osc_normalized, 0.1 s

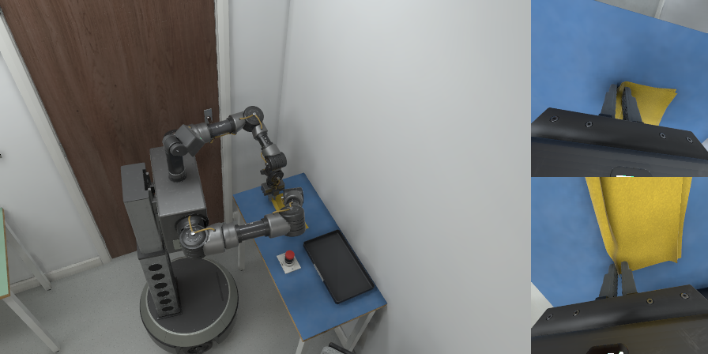R 533 -61 795, 0 1 -100, 99 13 0, 9. L 504 155 794, 1 0 -100, 99 14 1, 12. Base. Camera 35 -1137 2597, 20 61 -77, 96 -26 5

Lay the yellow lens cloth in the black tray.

[0.000, 0.000, 0.000, 0.000, 0.000, 0.000, 0.99, 0.000, 0.000, 0.000, 0.000, 0.000, 0.000, 1.00, 0.000, 0.000, 0.000]
